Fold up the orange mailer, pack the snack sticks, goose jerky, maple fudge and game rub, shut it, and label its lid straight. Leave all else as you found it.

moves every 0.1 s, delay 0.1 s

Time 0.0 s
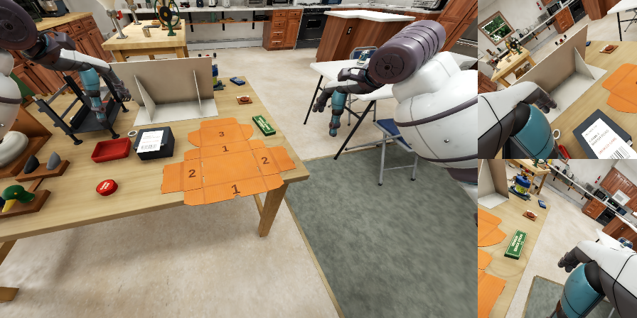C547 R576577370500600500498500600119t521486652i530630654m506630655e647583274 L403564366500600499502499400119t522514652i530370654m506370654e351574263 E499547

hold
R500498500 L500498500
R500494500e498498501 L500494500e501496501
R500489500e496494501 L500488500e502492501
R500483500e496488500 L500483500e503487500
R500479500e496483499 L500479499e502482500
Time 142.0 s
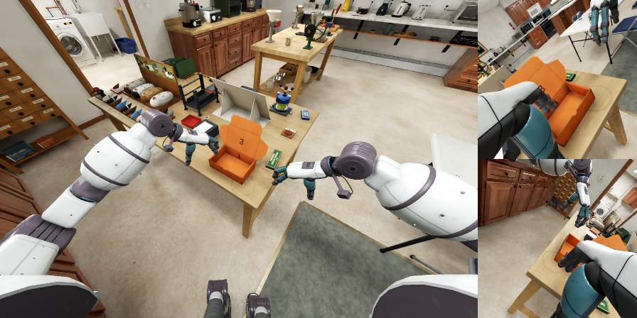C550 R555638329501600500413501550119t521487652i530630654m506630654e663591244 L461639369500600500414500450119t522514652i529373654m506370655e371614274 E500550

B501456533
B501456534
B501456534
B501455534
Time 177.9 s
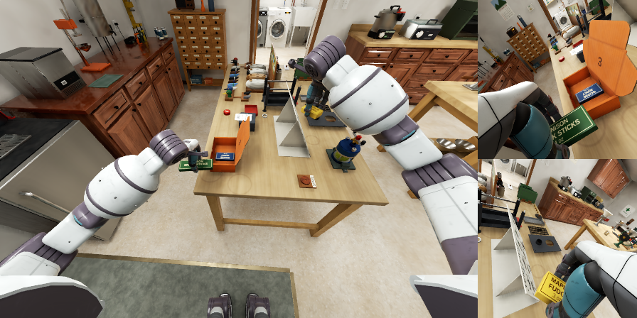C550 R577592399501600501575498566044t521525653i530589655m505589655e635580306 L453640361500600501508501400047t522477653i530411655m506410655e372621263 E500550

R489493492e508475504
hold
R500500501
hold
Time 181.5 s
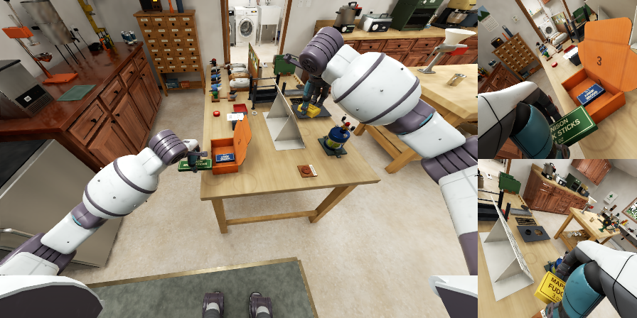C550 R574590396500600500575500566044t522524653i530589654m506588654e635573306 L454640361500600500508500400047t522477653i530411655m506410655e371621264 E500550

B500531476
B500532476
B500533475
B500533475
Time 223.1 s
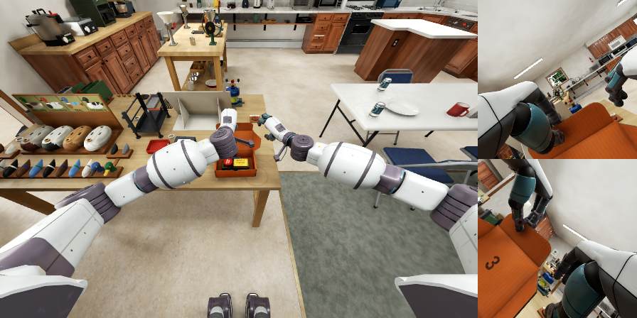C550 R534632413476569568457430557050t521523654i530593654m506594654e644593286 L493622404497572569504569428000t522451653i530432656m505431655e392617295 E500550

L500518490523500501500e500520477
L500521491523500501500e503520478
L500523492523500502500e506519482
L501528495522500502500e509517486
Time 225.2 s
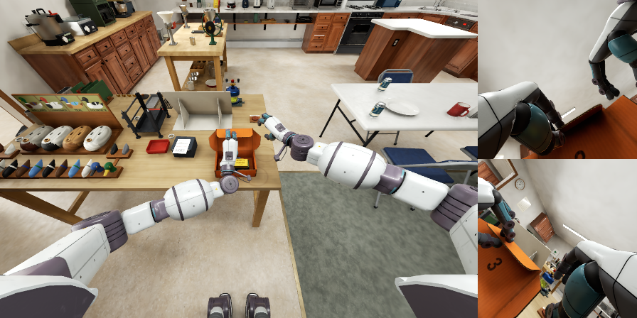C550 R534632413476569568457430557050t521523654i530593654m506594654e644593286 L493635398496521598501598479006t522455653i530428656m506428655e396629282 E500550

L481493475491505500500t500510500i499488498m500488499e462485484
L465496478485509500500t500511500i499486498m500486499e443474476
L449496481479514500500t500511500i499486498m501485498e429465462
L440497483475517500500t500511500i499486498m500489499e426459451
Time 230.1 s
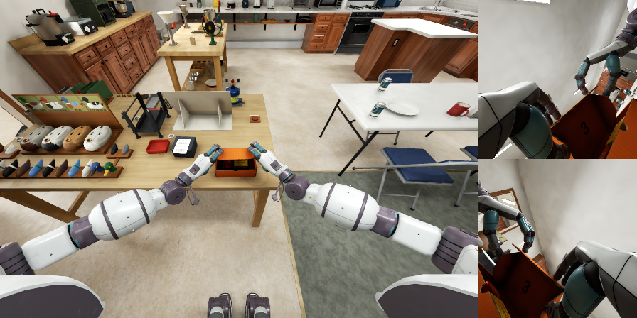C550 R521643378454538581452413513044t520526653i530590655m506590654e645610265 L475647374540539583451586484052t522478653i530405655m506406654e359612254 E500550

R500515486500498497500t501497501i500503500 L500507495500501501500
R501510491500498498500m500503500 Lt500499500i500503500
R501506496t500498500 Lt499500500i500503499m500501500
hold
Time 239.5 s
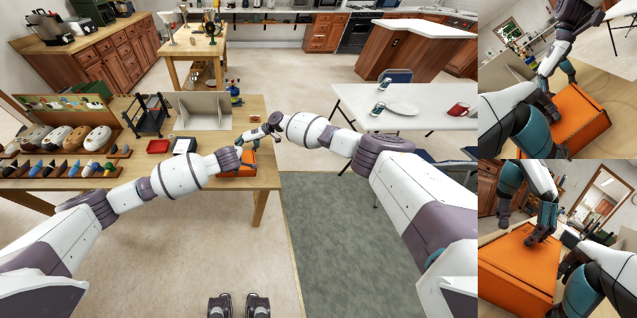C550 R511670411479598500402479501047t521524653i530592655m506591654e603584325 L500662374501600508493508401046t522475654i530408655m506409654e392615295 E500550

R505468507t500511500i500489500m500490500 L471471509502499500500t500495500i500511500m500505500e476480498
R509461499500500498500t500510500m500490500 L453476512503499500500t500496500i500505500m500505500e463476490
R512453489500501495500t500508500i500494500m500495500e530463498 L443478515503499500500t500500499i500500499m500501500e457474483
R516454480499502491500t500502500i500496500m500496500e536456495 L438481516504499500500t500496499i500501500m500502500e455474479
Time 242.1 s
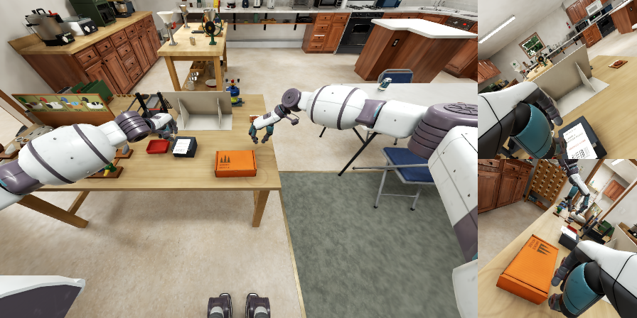C550 R529642403496600500400496505016t521540653i530576655m506576655e624559320 L421631397501597526497526403024t521464653i530420655m506420654e346579268 E500550

L498523483517499499500
R500500499 L498531475521500499500
L498526477521501499500
L499527479521501500500
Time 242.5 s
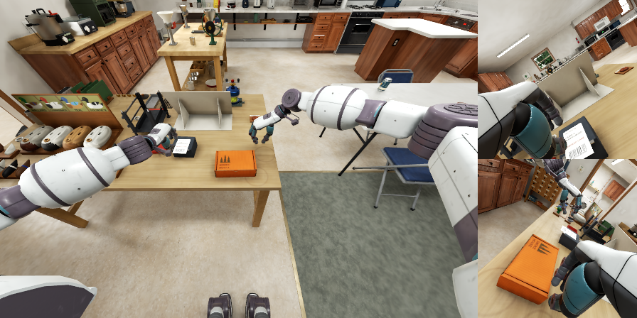C550 R529642403496600500400496505016t521540653i530576655m506576655e625559320 L421640390501587549498549413024t521464653i530420655m506420654e344586255 E500550

L500528483520500500500
L501528486520500499500e512539468
L500527488520500499500
L499529492520500499500
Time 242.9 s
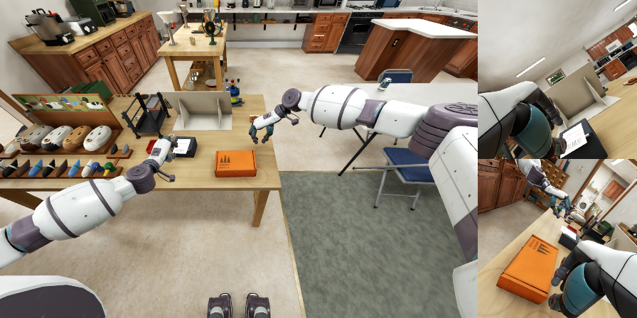C550 R529642403496600500400496505016t521540653i530576655m506576655e625559320 L420649385502571570498570429024t521464653i530420655m506420654e348600241 E500550

L499530498520500500500e528546480
L500530503520500500500e527538493
L501526507517500500500e526533501
L502523510513500499500e525529504
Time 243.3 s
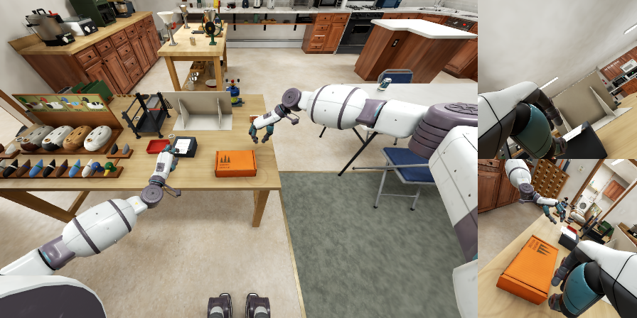C550 R529642403496600500400496505016t521540653i530576655m506576655e625559320 L420659386502551586498586449024t521464653i530420655m506420654e359616237 E500550

L501514514509500499500
L501505516
L501502516
L501502516
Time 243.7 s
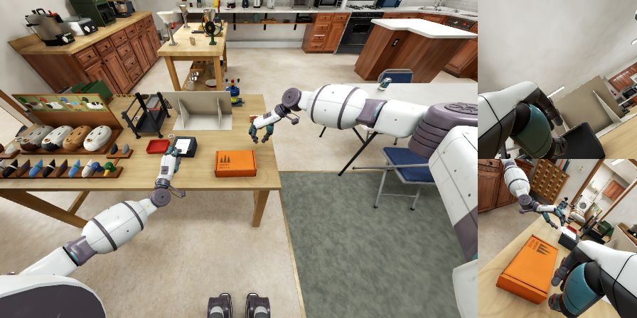C550 R529642403496600500400496505016t521540653i530576655m506576655e624559320 L421663392503544590499590456024t521464653i530420655m506420654e365622241 E500550

L500501515
L500500512
L501501507
hold
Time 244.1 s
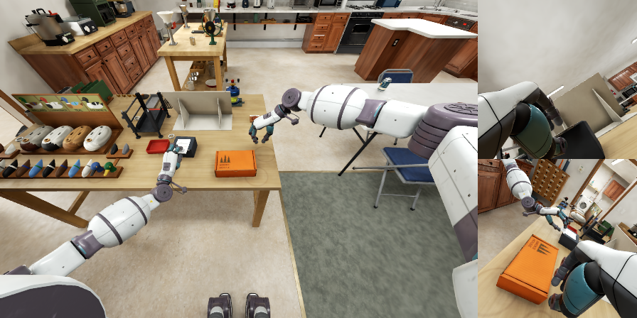C550 R529642403496600500400496505016t521540653i530576655m506576655e624559320 L421663397503544590499590456024t521464653i530420655m506420654e367623244 E500550

hold
hold
hold
Lt500498500i500504500m500503500
Lt500496500i500506500m500505500
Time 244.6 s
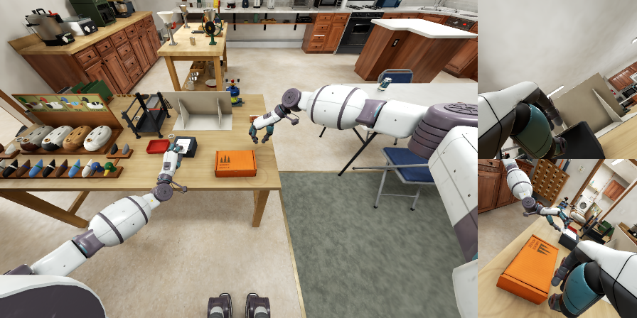C550 R529642403496600500400496505016t521540653i530576655m506576655e624559320 L421663397503544590499590456023t521464653i530421655m506420654e367623244 E500550

Lt500496500i500506500m500505500
Lt500496500i500507499m500505500
Lt500497500i500506499m500505500
Lt500497500i500506500m500505500
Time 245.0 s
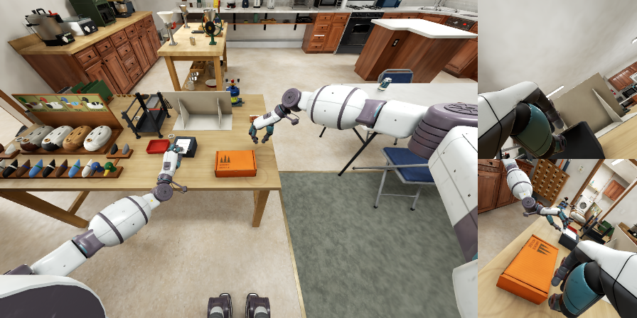C550 R529642403496600500400496505016t521540653i530576655m506576655e624559320 L421663397503544590499590456011t521459653i530429654m506427655e367623244 E500550

Lt500497500m500505500
Lt500496500i500505500m500505500
Lt500496500m500505500
Lt500496500m500504500
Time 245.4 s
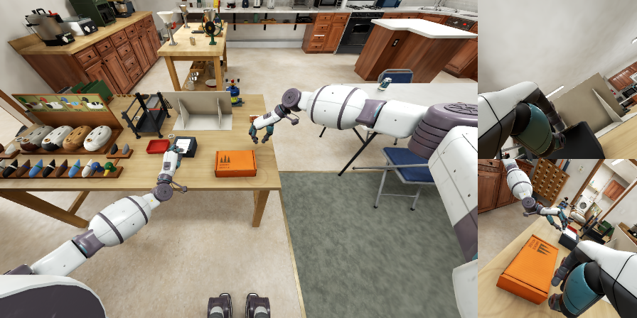C550 R529642403496600500400496505016t521540653i530576655m506576655e624559320 L421663397503544590499590456002t522456653i530434655m506433655e367623244 E500550

Lt500499499m500500499
Lt500496498i500504498m500501498
Lt500494498i500506498
Li500505498
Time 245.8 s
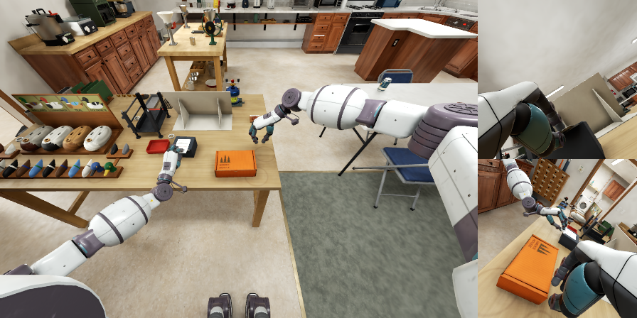C550 R529642403496600500400496505016t521540653i530576655m506576655e624559320 L421663397503544590499590456000t522455652i530435655m506434654e367623244 E500550

Lm500501500
hold
hold
L500496500
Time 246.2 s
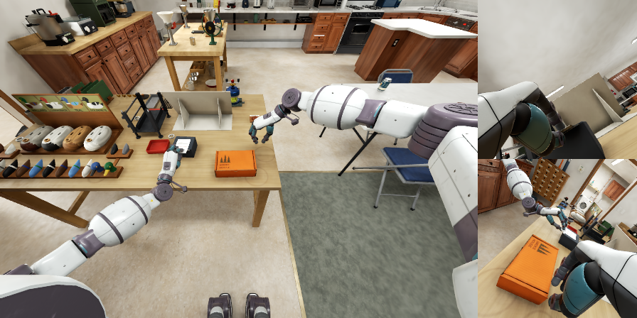C550 R529642403496600500400496505016t521540653i530576655m506576655e624559320 L421663397503544590499590456000t522454653i530434655m506434654e367624244 E500550

L500492500501500500500
L500488499i499506498m500502500
L500486499t501496499
L499482498501500500500
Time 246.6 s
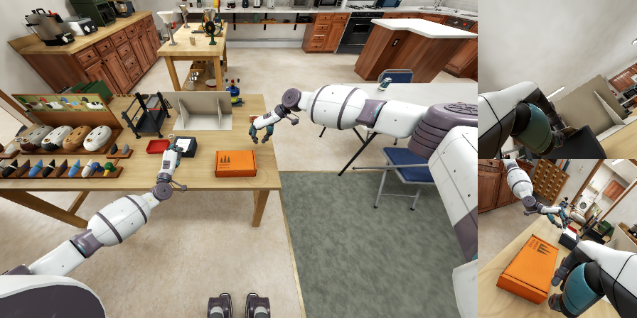C550 R529642403496600500400496505016t521540653i530576655m506576655e624559320 L421659397503543590499590457000t521453652i530437654m506435654e366623244 E500550

L499477498t501495499m500502499
L499469498i500503499
L501461498501500500500
L507457496
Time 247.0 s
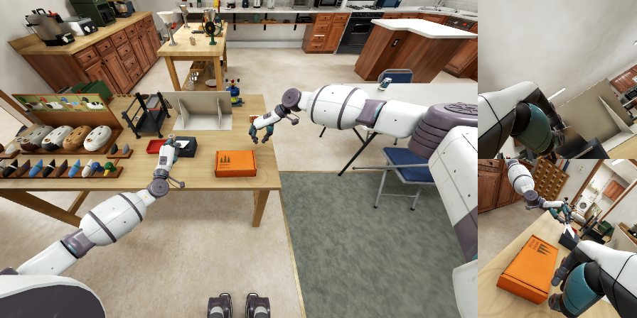C550 R529642403496600500400496505016t521540653i530576655m506576655e624559320 L421647397503542591499591458000t521453653i530436654m505435654e362619242 E500550

L516460493502500500500e493492499
L536474490e506506503
L554489489501499500500e521521506
L567500487500498500500e533533507
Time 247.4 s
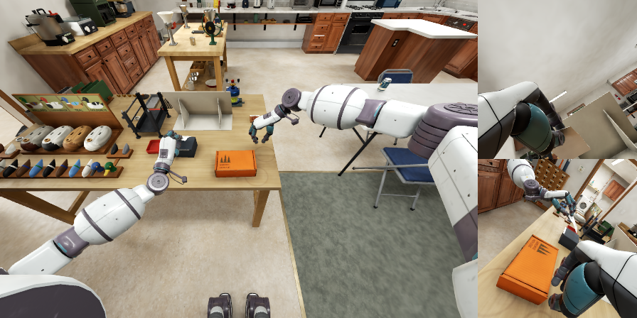C550 R529642403496600500400496505016t521540653i530576655m506576655e625559321 L434636393502541591499591459000t521453653i530436654m505435654e364621243 E500550

L570500487e538534509
L570502487500498500500e541534509
L569502487e544533510
L569502487500499500500e547531509
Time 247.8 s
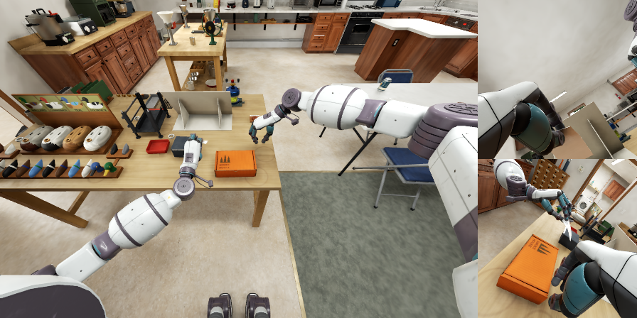C550 R529642403496600500400496505016t521540653i530576655m506576655e624559320 L461636388499541591500591459000t521453653i530436654m505435654e380635246 E500550

L569502486500499500500e549530508
L569501486e552528508
L567503486500499500500e552525508
L562502488e550521507
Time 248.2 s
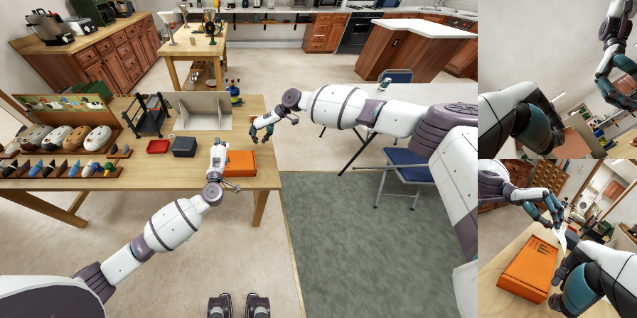C550 R529642402496600500400496505016t521540653i530576655m506576655e624559320 L489637383498541591501591459000t521453653i530436654m505435654e401646249 E500550

L555500490500499500500e545516506
L544502491500499500500e537512504
L533501493e528508504
L518501496
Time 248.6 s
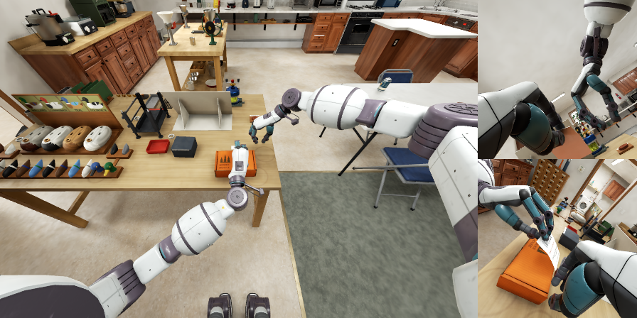C550 R529642403496600500400496505016t521540653i530576655m506576655e624559320 L507638379496540591502591460000t521453653i530436654m505435654e417652251 E500550

L507500499
hold
hold
hold
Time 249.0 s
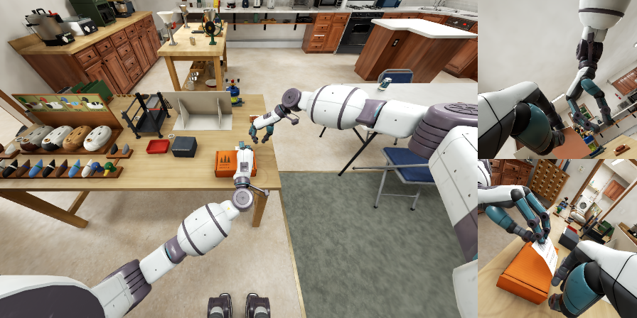C550 R529642403496600500400496505016t521540653i530576655m506576655e625559320 L509638379496540591502591460000t521453653i530436654m505435654e418652251 E500550

hold
R488500501 L500512501
R476500501 L500524503
R472501501500499500500 L499530503
R479500502 L499525502
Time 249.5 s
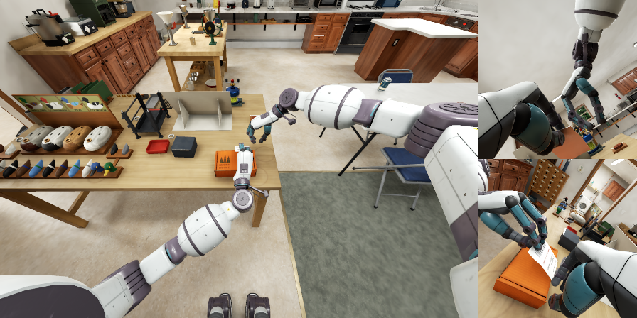C550 R523642403496600500400496505016t521540653i530576655m506576655e620560323 L509644380496540591501591460000t521453653i530436654m505435654e418652251 E500550

R489499501 L500522499
L501519497
L501515496e499500499
L501513496t502496499m501503499
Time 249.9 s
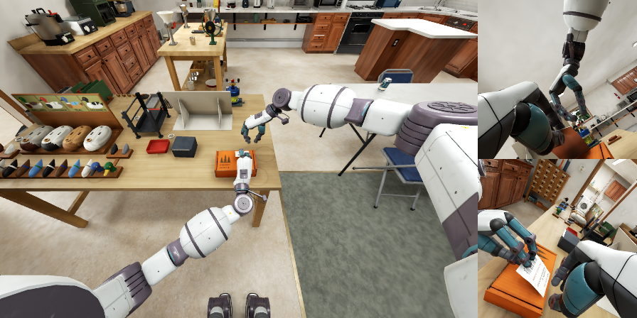C550 R519642403496600500400496505016t521540653i530576655m506576655e619560324 L509652379496540591502592460000t521453653i530436654m505435654e419653250 E500550

L500511497
L499510497
L499506498
hold
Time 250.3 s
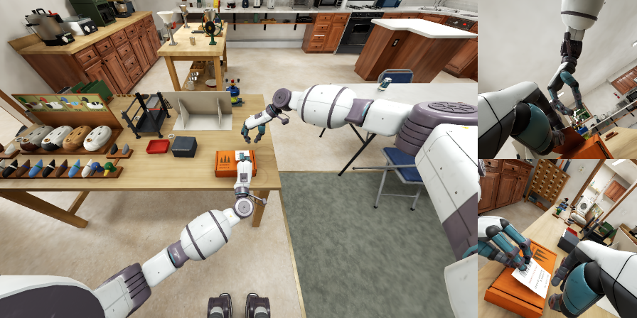C550 R519642403496600500400496505016t521540653i530576655m506576655e619560324 L509656378496540591502591460000t522453653i530436654m506436654e419653249 E500550

hold
R492509497e495500503 L502500498
R483518494 L504500497500501500500
R477523491
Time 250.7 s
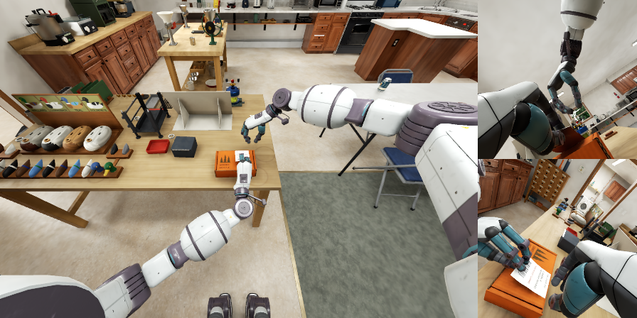C550 R517644403496600500400496505016t521540653i530576655m506576655e617561325 L509657377496540591501591460000t522453653i530436654m506436654e419653249 E500550

R478522492 L501500500500501500500
R482519494 L500499500
R487517495
R494515496
